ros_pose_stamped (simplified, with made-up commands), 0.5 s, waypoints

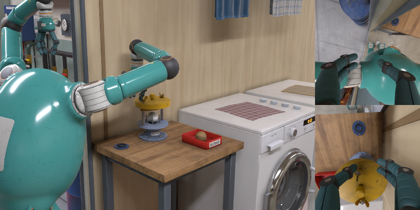R 507 -85 222, 2 6 -100, 21 98 6, 45, tips 0 -32 145, 12 30 147, -12 30 147. L 201 159 450, 0 0 -100, 0 -100 0, 46, tips 0 32 145, 12 -31 147, -12 -31 147. Base. Camera -941 -1218 672, 79 55 -26, 57 -82 0
right_pose: {position: {x: 0.5067, y: -0.0846, z: 0.2219}, orientation: {x: 0.106, y: 0.994, z: 0.031, w: 0.006}}
right_gripper: {position: 0.0447}
right_thumb: {thumb_x: 0.0000, thumb_y: -0.0320, thumb_z: 0.1452}
right_index: {index_x: 0.0115, index_y: 0.0297, index_z: 0.1466}
right_middle: {middle_x: -0.0115, middle_y: 0.0299, middle_z: 0.1467}
left_pose: {position: {x: 0.2006, y: 0.1585, z: 0.4499}, orientation: {x: -1.000, y: -0.001, z: 0.000, w: 0.000}}
left_gripper: {position: 0.0456}
left_thumb: {thumb_x: 0.0000, thumb_y: 0.0318, thumb_z: 0.1453}
left_index: {index_x: 0.0115, index_y: -0.0309, index_z: 0.1468}
left_middle: {middle_x: -0.0115, middle_y: -0.0309, middle_z: 0.1468}
base: {forward: 0.0000, left: 0.0000, turn_left: 0.000}

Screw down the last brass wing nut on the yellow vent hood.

right_pose: {position: {x: 0.5447, y: -0.0728, z: 0.2239}, orientation: {x: 0.106, y: 0.992, z: 0.063, w: 0.008}}
right_gripper: {position: 0.0453}
right_thumb: {thumb_x: 0.0000, thumb_y: -0.0322, thumb_z: 0.1450}
right_index: {index_x: 0.0115, index_y: 0.0299, index_z: 0.1466}
right_middle: {middle_x: -0.0115, middle_y: 0.0301, middle_z: 0.1471}
left_pose: {position: {x: 0.2002, y: 0.1589, z: 0.4499}, orientation: {x: -1.000, y: -0.001, z: 0.000, w: 0.000}}
left_thumb: {thumb_x: 0.0000, thumb_y: 0.0320, thumb_z: 0.1460}
left_index: {index_x: 0.0115, index_y: -0.0312, index_z: 0.1467}
left_middle: {middle_x: -0.0115, middle_y: -0.0312, middle_z: 0.1467}
base: {forward: -0.0003, left: -0.0002, turn_left: 0.000}
